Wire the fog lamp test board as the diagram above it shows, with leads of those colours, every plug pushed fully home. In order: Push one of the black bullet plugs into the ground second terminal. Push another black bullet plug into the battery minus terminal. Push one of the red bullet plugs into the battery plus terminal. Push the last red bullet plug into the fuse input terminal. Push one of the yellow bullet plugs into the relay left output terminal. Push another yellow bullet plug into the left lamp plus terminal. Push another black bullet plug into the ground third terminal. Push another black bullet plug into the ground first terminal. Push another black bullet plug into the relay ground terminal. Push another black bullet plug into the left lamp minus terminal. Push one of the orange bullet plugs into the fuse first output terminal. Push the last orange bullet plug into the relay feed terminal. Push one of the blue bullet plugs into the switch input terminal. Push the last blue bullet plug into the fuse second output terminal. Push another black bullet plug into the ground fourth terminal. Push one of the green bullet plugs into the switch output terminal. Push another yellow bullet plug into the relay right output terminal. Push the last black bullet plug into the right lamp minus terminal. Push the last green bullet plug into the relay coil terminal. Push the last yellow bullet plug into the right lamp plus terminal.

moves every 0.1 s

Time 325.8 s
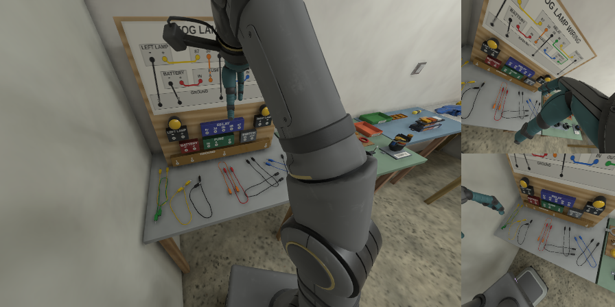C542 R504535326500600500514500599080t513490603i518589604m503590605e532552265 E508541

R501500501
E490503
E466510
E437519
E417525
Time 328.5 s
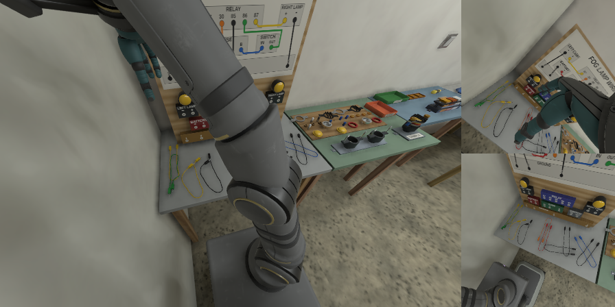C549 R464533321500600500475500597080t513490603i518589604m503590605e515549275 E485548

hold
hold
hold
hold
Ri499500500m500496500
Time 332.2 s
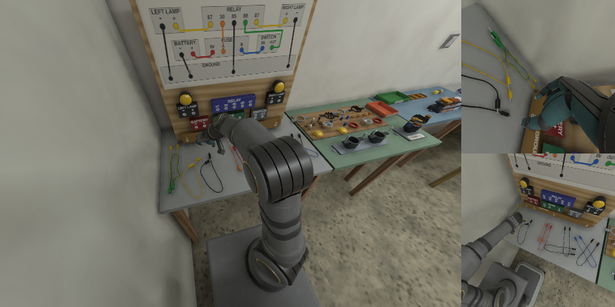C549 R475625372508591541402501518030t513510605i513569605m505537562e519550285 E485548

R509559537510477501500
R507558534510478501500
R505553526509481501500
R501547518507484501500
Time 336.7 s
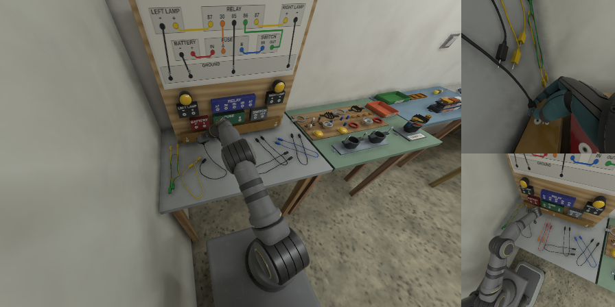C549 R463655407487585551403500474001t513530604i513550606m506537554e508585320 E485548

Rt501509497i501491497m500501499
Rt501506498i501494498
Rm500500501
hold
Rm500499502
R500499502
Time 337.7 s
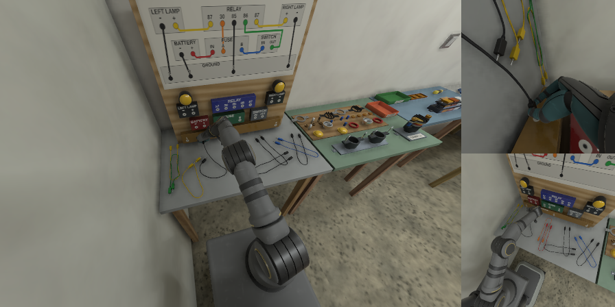C549 R463655409486585552403500474001t513530604i513550606m506537555e508588321 E485548

R498499507
hold
hold
hold
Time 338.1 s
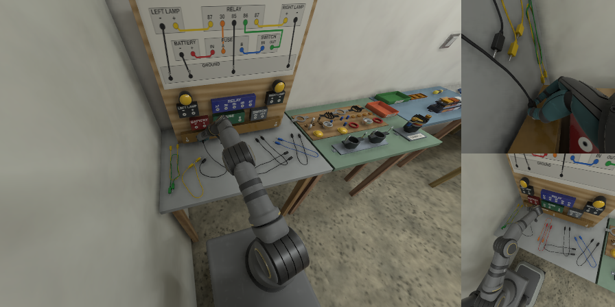C549 R463655410487585552403500474001t513530604i513550606m506537555e508590322 E485548

Rt500507498i501492498
Rt500509497i501491497m500500499
Rt500510497i501490497m500501499
R500501502t501517494i503483493
R500501506t502525489i505475488
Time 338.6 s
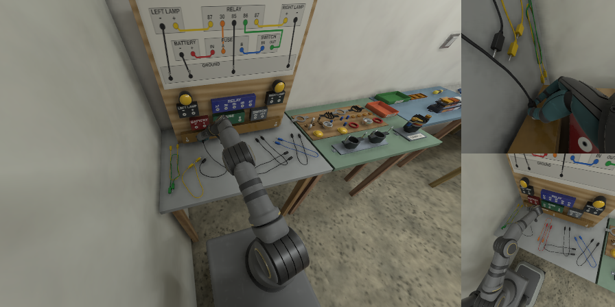C549 R462655410486585552403500474001t513530604i513549606m506538554e508591322 E485548

R500502509t503528486i506472485
R500501511m500500499
R500501511
R502501510500500500500
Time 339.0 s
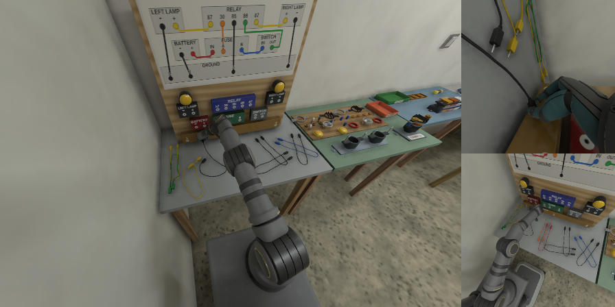C549 R462655412486585551403500474000t514531604i513549605m506538553e509595324 E485548

R503501510
R504502511
R504502512
R504502514
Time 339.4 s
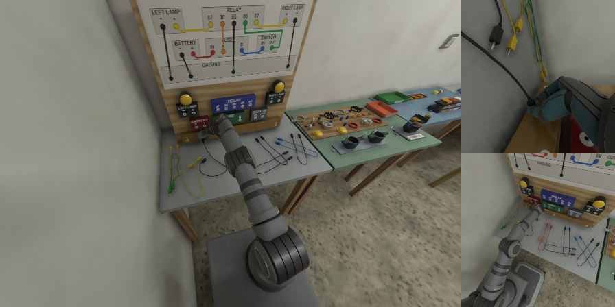C549 R462655414486585550404500473000t516532604i514550606m506538553e510598326 E485548

R504502513
hold
R505502509
hold
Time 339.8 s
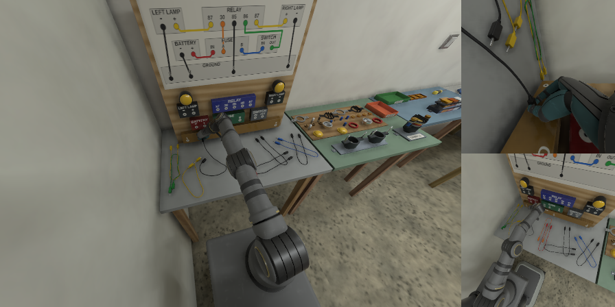C549 R462655415485585550404500473000t517534603i513552606m506538553e511602327 E485548

hold
hold
R503502503t499518492i504475490
R501502499t499506498i501491498
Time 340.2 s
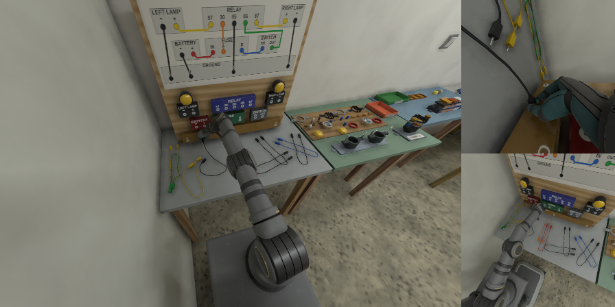C549 R462655416485585550404500473000t517535603i513553606m506538553e511602327 E485548

R500502496t500499500i500499500
R499502495t500498500i500500499
R500502495t500498500i500501499
R500500496t500498500i500501499
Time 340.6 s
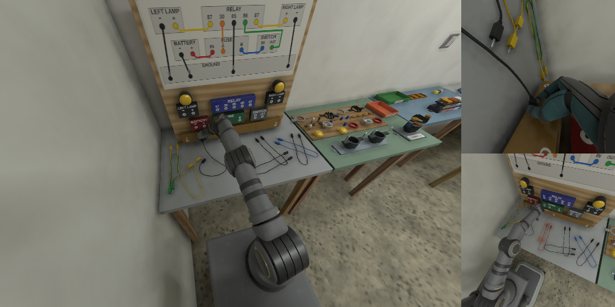C549 R462655413486585551403500474002t517532603i513555606m506538553e510596324 E485548

R501496493t500494500i500504499m500500501
R503493489500501500500t498485501i500509500m500501503
R505488481501503500500t497481501i500513500m500500505e492462483
R507484473501505500500t497484501i500511500m500500505
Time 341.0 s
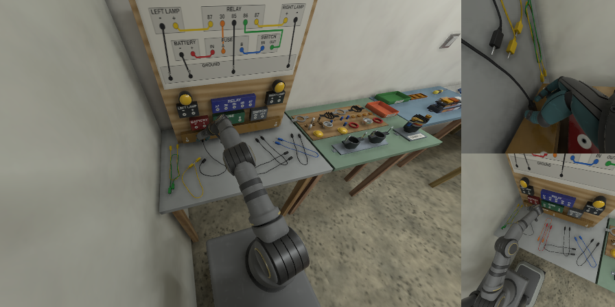C549 R463654410487585552403500475019t515519604i513563606m506538556e509590322 E485548

R508483465503511501500i500506500m500500504
R508485459504516501500m500499504
R506490458505521501500t499499500
R505494458505523500500m500499502
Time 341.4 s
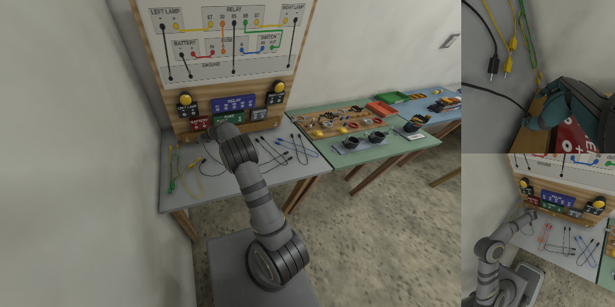C549 R465649400493582557401499489031t513510605i513569606m506537561e508572311 E485548

R504497461505524500500
R504499463504523499500e497472463
R504502467503522498500e485481462
R504503470503520498500e466492457
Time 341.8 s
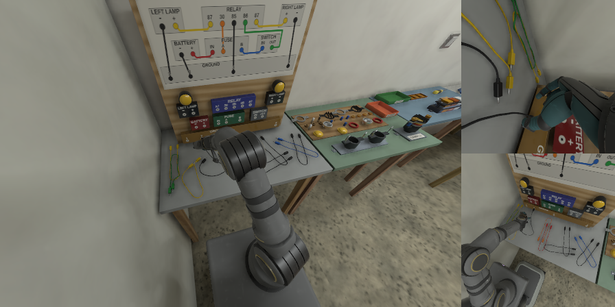C549 R466648388508579561401499515030t513510605i513569606m506537562e507561299 E485548

R503503473504520498500e455501451
R502502474505521498500e447510444
R501504475506522498500e446520442
R499511480506521498500e447531448
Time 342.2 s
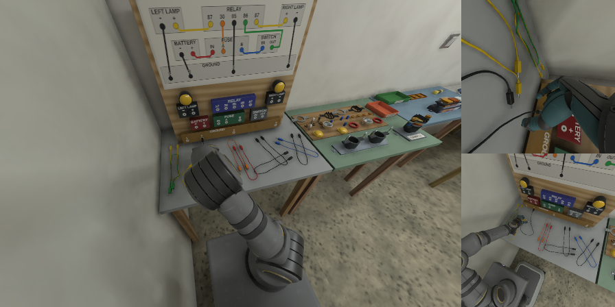C549 R467650379524576560407501536030t513510605i513569606m506537562e492563283 E485548

R497517487505517498500e452538459
R496520495504512499500e462538474
R497518500503507499500
hold
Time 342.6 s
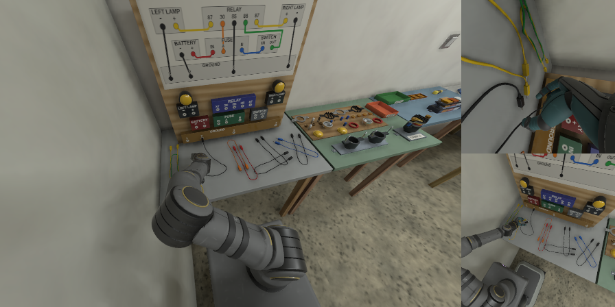C549 R467654376534573559413500550030t513510605i513569606m506537562e479574273 E485548

R500506501
hold
hold
hold
R500501502t500504500i500496500
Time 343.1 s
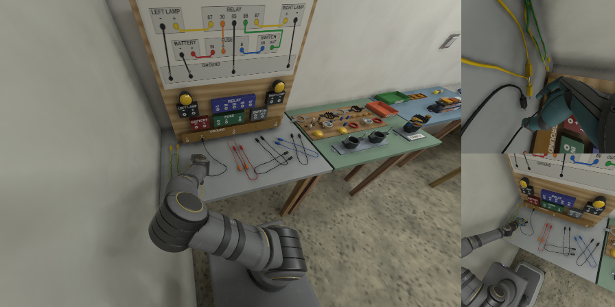C549 R467657376536572559414500552030t513510605i513569606m506537562e478576273 E485548

R499502504t500505500i500491500
R499504507500501501500t500505500i500495500e495508503
R499507508t500504500i500494500e493512503
R499511507t500504500e490518502
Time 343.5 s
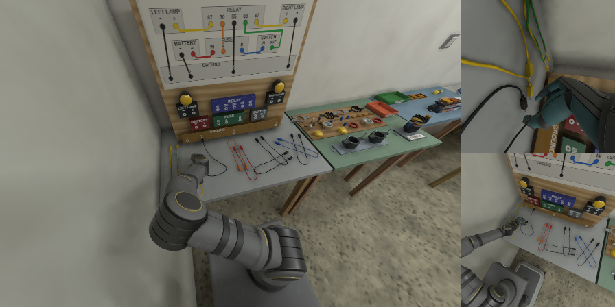C549 R466658378536572559415500552022t513515605i513562606m506537562e477578273 E485548

R500515505500501500500t500504500e489522500
R500515503t500502499i500496499e489522498
R500514502t500509498i501490497m500500499e490521497
R501509501t500501500i500498500m499500500
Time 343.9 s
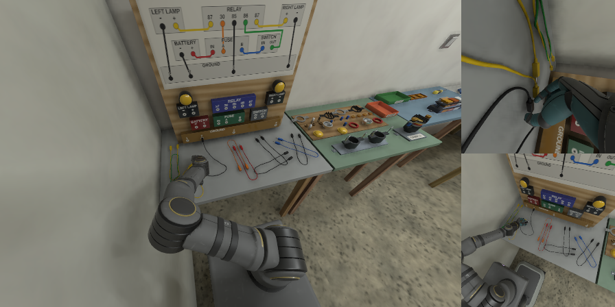C549 R466662379537572559415500553013t513520604i513555605m506537562e473585273 E485548

Rt500506499i500495499m500500499
Rt499498501i499505501m500500501
hold
Rt500497501
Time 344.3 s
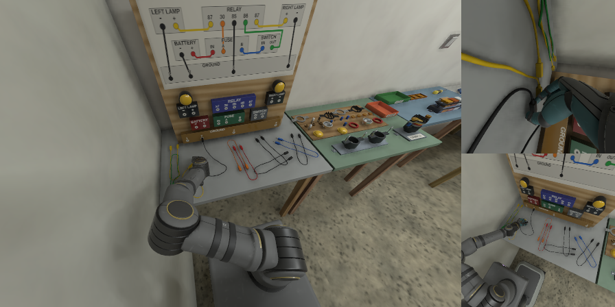C549 R466664379536572559415500553012t513521604i513557605m505537562e472587273 E485548

hold
Rt500502500i500500501
Rt500506500i500496500
Ri500495500
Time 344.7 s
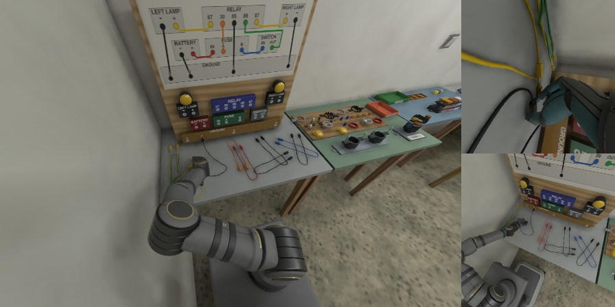C549 R466664379536572559415500553012t512522605i513557606m505537562e472587273 E485548

Rt500505500i500494500
Rt500505500i500495500
Ri501494500
Rt500505500i501493500
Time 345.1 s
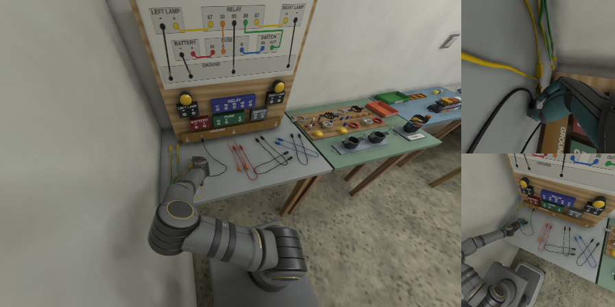C549 R466664379536572559415500553003t512528605i513551606m505537562e472587273 E485548

Rt500502500i500497500
Rt501505498i501494497m500500499
Rt501509497i502490496m500500497
Rt501506498i501493498
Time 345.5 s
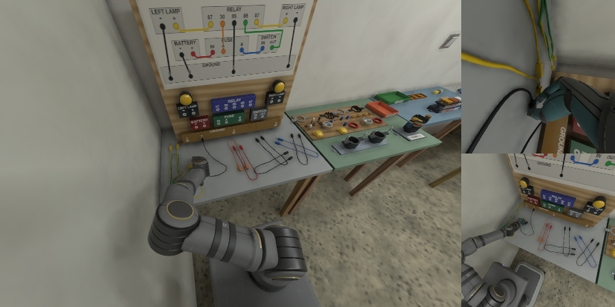C549 R466664379536572559415500553001t513529605i513549605m505537561e472587273 E485548

Ri501495498m500500497
Rm500500497
hold
Rm500500497
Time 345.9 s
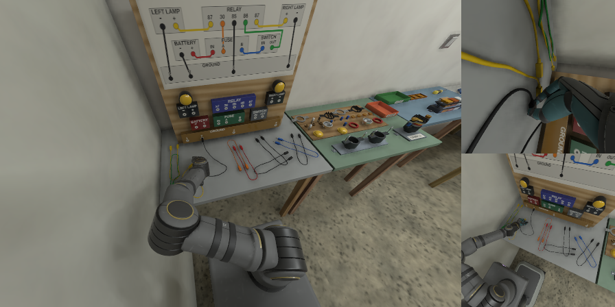C549 R466664379537572559415500553001t513529604i513550605m506537558e472587273 E485548

hold
hold
R500494500
R501488500499499500500e504491499
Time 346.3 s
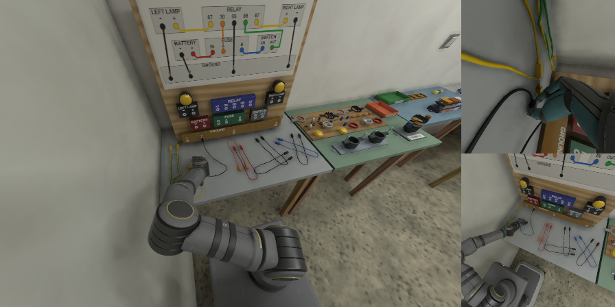C549 R466663379536572559415500553001t513529604i513550605m506537556e472586273 E485548

R501477501499498500500e507484497
R501468502500497500500e509480496
R500460505500491500500e514473501
R499456509499486500500
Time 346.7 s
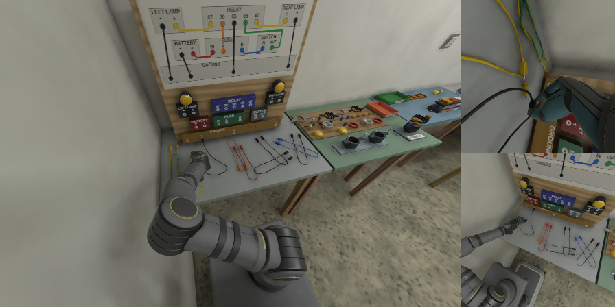C549 R466653380533572561412500548001t513529604i513550605m506537556e475581272 E485548

R498458513499480500500
R498462516499477501500
R498467516499476501500
R498471517499476501500
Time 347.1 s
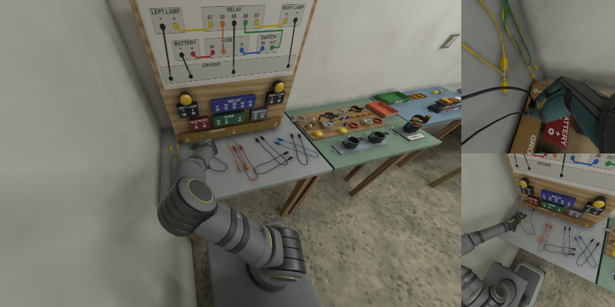C549 R464641384517573566403500525001t513529604i513550605m506537556e482572278 E485548

R498473518499475500500
R498475519499475500500
R497477521499475500500
R496480524498476500500
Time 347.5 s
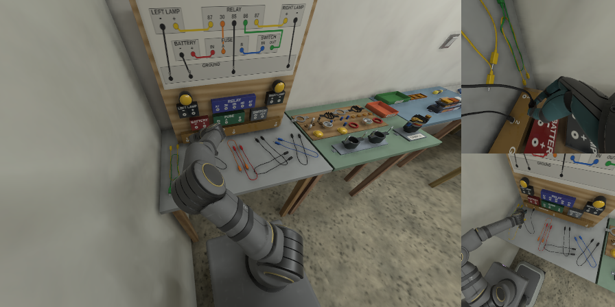C549 R462634390499574568400500498001t513529604i513550605m506537556e486570287 E485548

R495486529499477500500
R494492533499480500500
R494501533499485501500t501507498i501493498
R495507530499491501500t501508497i501491497m500501498
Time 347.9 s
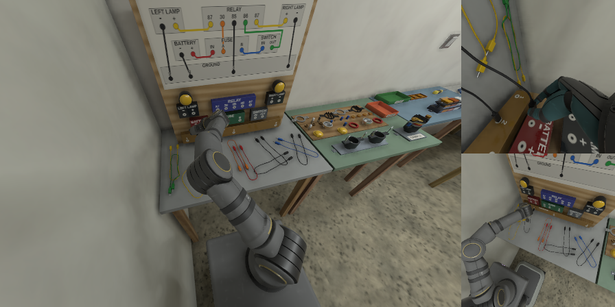C549 R459632400485575565403501478001t513529604i513550605m506537555e490576300 E485548

R496509523500495501500t501510497i501490497
R497508517t501511497i502489497
R498505510t501509497i502491497m500500499
R499502505500499500500t501505498i501494498
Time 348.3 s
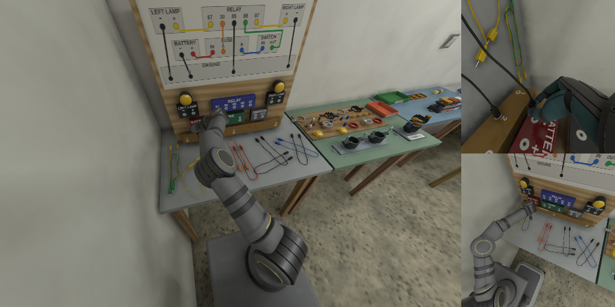C549 R458634406483575564403500475001t513530604i514549605m506538553e492582307 E485548

Ri500495498
Rm500500501
R501500500
Ri501495499m500499502
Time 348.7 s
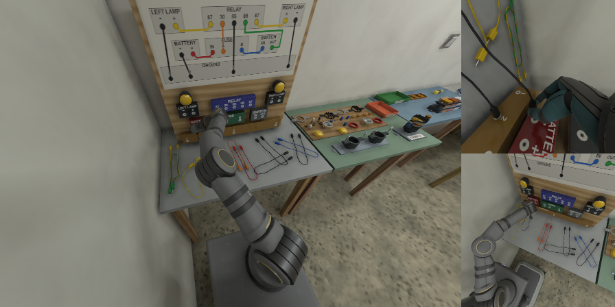C549 R458634406483575564403500474002t513529604i513550605m506538554e492583308 E485548

hold
R500499502
R500499503
R499499505
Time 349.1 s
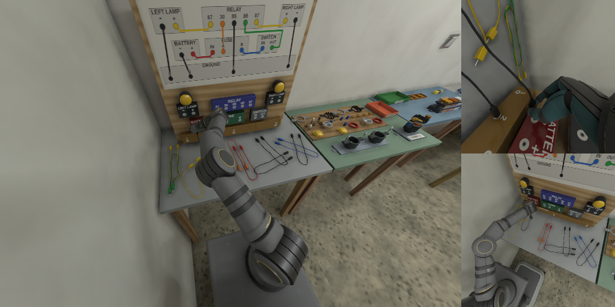C549 R458634406483575564403500474001t513530604i513550606m506537555e493583308 E485548

R499500506
R499500507
R500499508
hold
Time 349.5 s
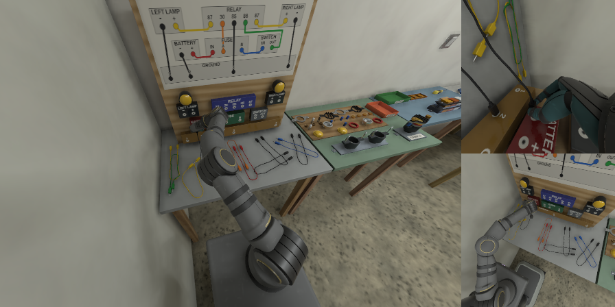C549 R457634408483575564403500474001t513530604i513550606m506537555e493585310 E485548

hold
Rt500505499i501493498
Rt500506498i501492497
Rt500508498i501491497m500501499
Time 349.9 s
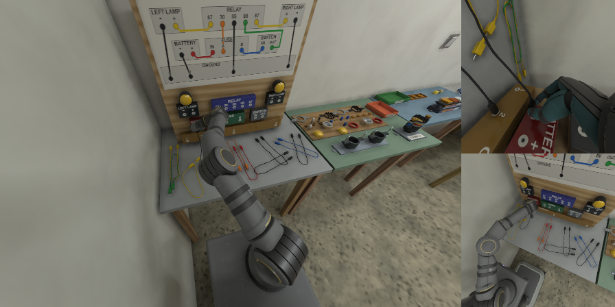C549 R458634409483575564403500474001t513529604i514550605m506537555e494585311 E485548

Rt500509497i501490497m500501498
Rt500511497i501490497
Ri502489496
Rt501512496i502488495m500500499
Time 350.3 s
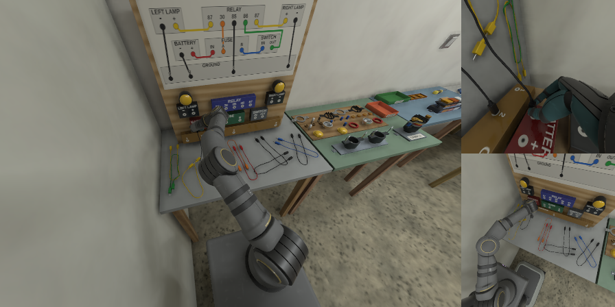C549 R458634409483575564403500474001t513530604i514549605m506538553e494585311 E485548

R500500502t502516494i503484493
R500500505t503525488i505476488
R500500508t503527486i505474486
R500500510i505473486
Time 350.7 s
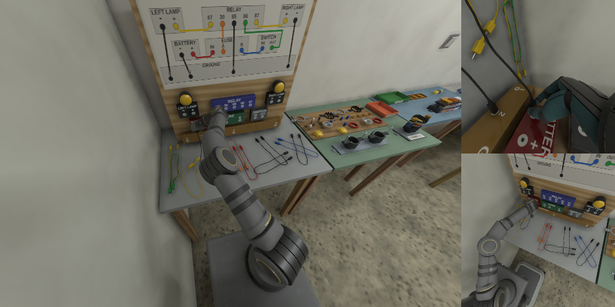C549 R457634410483575564403500474000t514531604i513549605m506538553e494586312 E485548

R501501511t502526487
R501501511
R502501511
R503502512
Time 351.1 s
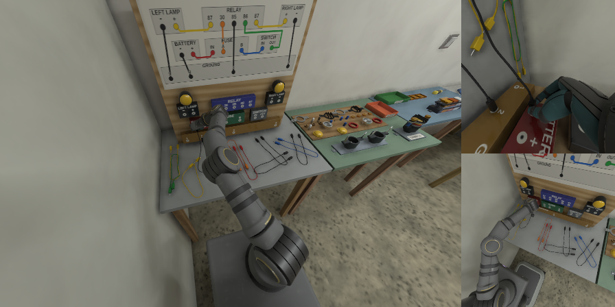C549 R457634412482575564404500473000t515531603i514549605m506538553e496588314 E485548

R504502513
R505502514
R505502514
R505503513
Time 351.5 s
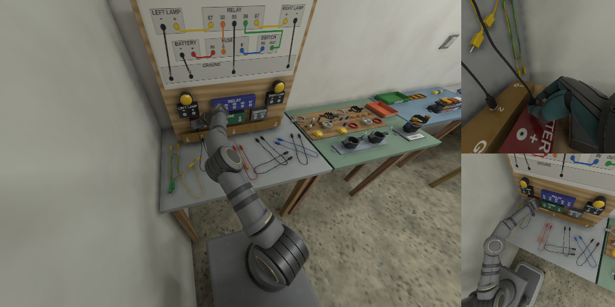C549 R457634414482575564404500473000t516533603i514551606m506538553e497589316 E485548

hold
hold
hold
hold
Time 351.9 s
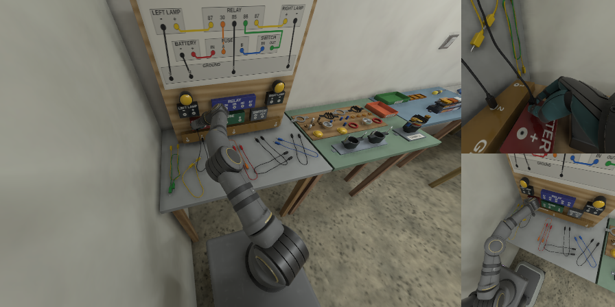C549 R458634414482575564404500473000t516534603i514552606m506538553e498590317 E485548

hold
R502502505t500514494i503480492
R500502501t500502499i500496499
R499503498t499499500i498500500
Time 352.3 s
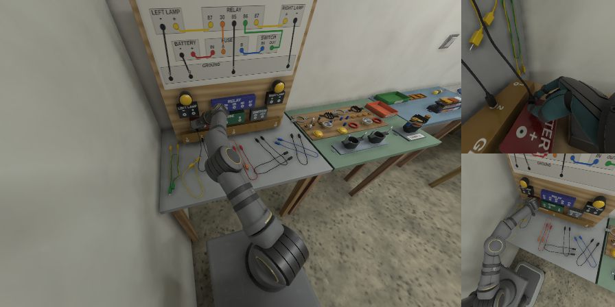C549 R457633414482575564404500473000t517534602i520553607m506538553e497589316 E485548

R499504495t499497500i495500499
R499502496t500497500i499500499
R500500496t500498500i499502499
R501497493t499492501i498506500m500499503
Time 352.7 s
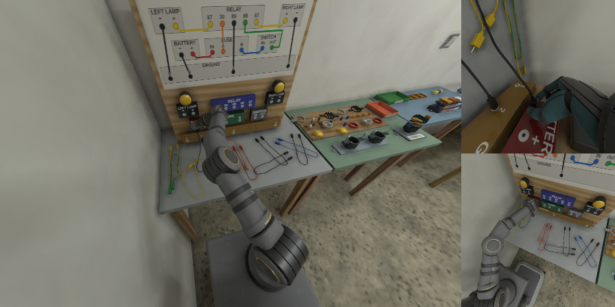C549 R457634412483575564403500474004t515530603i515555606m506538553e496588314 E485548

R503494489t498483502i498511500m500499506
R507489482t498480501i499513499m500499506
R514486476500499500500t498486500i499509499m500500505
R529491475m500500504e497474480
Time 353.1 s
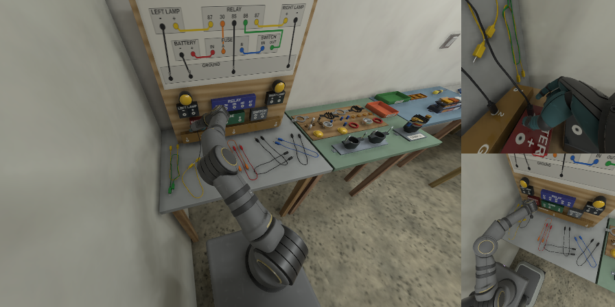C549 R459632407483575564403500474027t513512604i513567605m506536559e494582309 E485548

R544499478501498500500t500498500e503478486
R557509486501497501500e509487497
R564516493501497501500
R568521498501497501500
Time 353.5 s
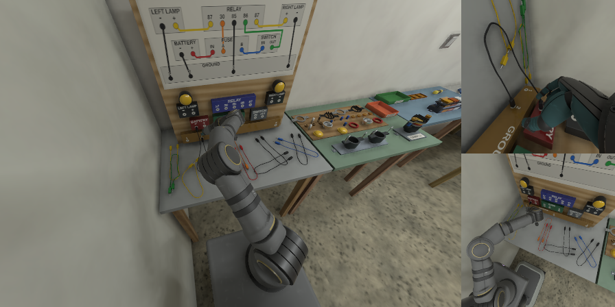C549 R477634402480574565404500471030t513510604i513569605m506536562e496577307 E485548

R569523500501497500500
R569524500501497500500e522509522
R568525500e523513524
R566527500501498501500e512530526
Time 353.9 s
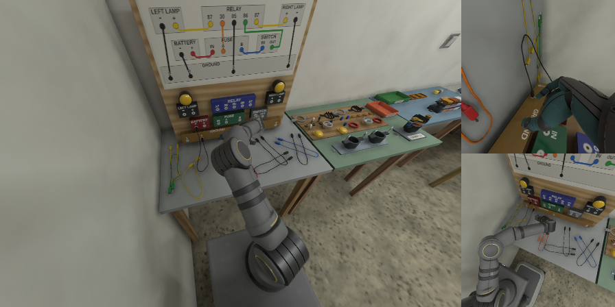C549 R495640402478573565405500468030t513510604i513569605m506536562e503578313 E485548

R560529500e500550526
R544532500501498500500e492561523
R526533500e491558516
R510530500501498500500e493545509
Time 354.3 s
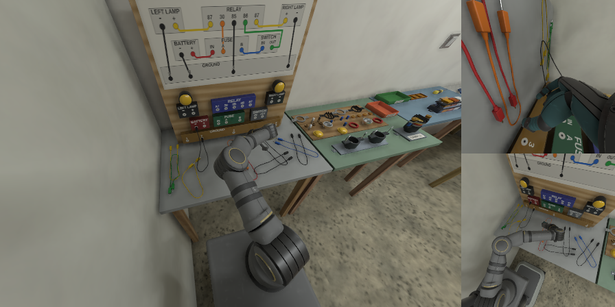C549 R512652401477572565406500467030t513510604i513569605m506536562e502594320 E485548

R502524501e496531505
R499515501
hold
R500503500
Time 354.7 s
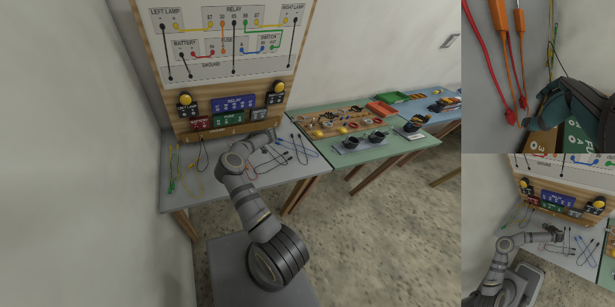C549 R512657402476572565406500466030t513510604i513569605m506536562e501602322 E485548

hold
hold
hold
R498501501t500506500i500495500
R495503501
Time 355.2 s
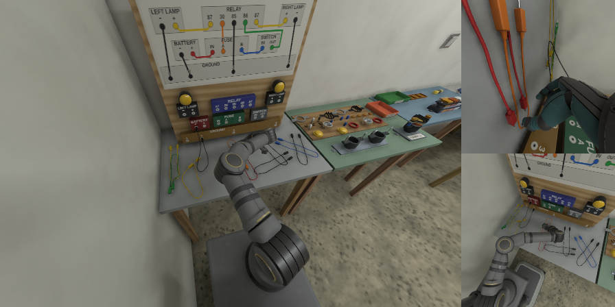C549 R511657402476572565406500466026t513512604i513566605m506536562e501602322 E485548

R492507502500499499500i500495500
R491511502t499504500i500495500
R493513502t499503500e498512501
R496514501t500503500i500496500e497514500
